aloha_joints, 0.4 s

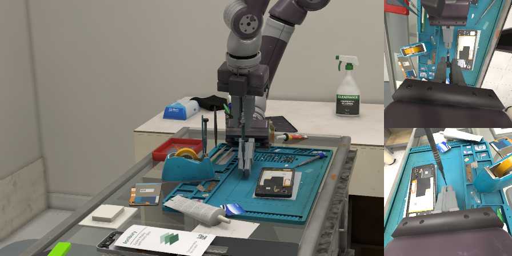R joints -17 77 14 66 82 53 28, 467 122 27, -11 80 -59, 99 14 0, 2. L joints 4 30 28 97 31 25 56, 457 165 146, 7 -22 -97, -100 3 -8, 14. Torso joints 927. Base. Camera 121 1414 486, 33 -91 -26, -94 -33 -3
[0.066, 0.516, 0.490, 1.690, 0.547, 0.445, 0.975, 0.15, -0.300, 1.346, 0.251, 1.148, 1.434, 0.929, 0.493, 0.02, 0.927, 0.000, 0.000, 0.000]

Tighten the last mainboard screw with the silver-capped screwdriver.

[0.064, 0.521, 0.495, 1.686, 0.554, 0.439, 0.968, 0.00, -0.300, 1.346, 0.251, 1.148, 1.434, 0.930, 0.493, 0.06, 0.927, 0.000, 0.000, 0.000]
